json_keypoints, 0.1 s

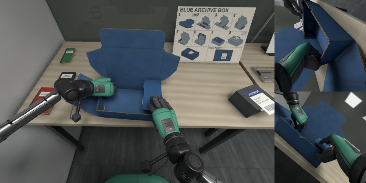R 373 -61 835, 61 16 -77, 75 20 63, 50, tips 15 33 123, 21 90 128, 4 106 125, -13 107 121, -28 104 102. L 517 141 813, 68 9 -72, -5 100 9, 0, tips 15 -37 123, 21 -49 125, 4 -49 123, -12 -48 120, -28 -49 110. Base. Head 0 45. Camera 131 0 1292, 62 0 -79, 0 -100 0
{"right": {"points": [299.1, -79.6, 928.4, 346.3, -67.9, 813.2, 398.8, -53.5, 857.7], "thumb": [15.0, 32.7, 123.2], "index": [20.8, 89.6, 128.4], "middle": [4.2, 106.4, 125.2], "ring": [-12.7, 106.5, 121.5], "little": [-28.3, 104.5, 102.1]}, "left": {"points": [434.8, 129.4, 899.9, 516.2, 150.7, 813.7, 517.2, 130.8, 812.0], "thumb": [14.7, -37.3, 123.3], "index": [21.4, -49.3, 125.3], "middle": [4.4, -49.2, 123.4], "ring": [-12.1, -48.4, 120.3], "little": [-27.7, -48.7, 109.6]}, "base": [0.0, 0.0, 0.000], "head": [0.000, 0.784]}

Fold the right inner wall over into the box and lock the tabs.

{"right": {"points": [310.2, -85.2, 931.8, 350.1, -74.1, 814.3, 402.1, -57.0, 852.6], "thumb": [14.5, 31.8, 123.2], "index": [20.8, 89.1, 128.4], "middle": [4.3, 106.3, 125.3], "ring": [-12.9, 107.1, 122.1], "little": [-28.3, 104.7, 102.5]}, "left": {"points": [435.7, 130.0, 889.8, 515.4, 151.9, 802.2, 516.3, 132.0, 800.3], "thumb": [19.7, -68.3, 108.0], "index": [18.4, -29.4, 115.4], "middle": [4.6, -44.4, 121.0], "ring": [-11.8, -46.8, 119.6], "little": [-27.6, -48.7, 109.5]}, "base": [0.0, 0.1, 0.000], "head": [0.003, 0.783]}
